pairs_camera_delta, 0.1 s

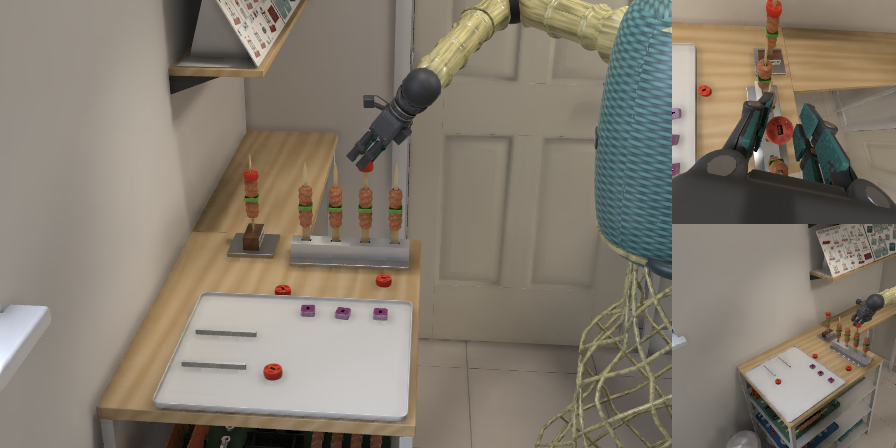R 64 -162 2145, -53 59 60, 47 -39 79, 37. Base. Camera 1049, 0 -90 -43

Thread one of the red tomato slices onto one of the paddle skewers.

position x=+0 y=+24 z=+10 rotation rx=-0.2 ry=-0.3 rz=+0.1 grip=-10 | base forward=+0 left=+0 turn_left=+0.0
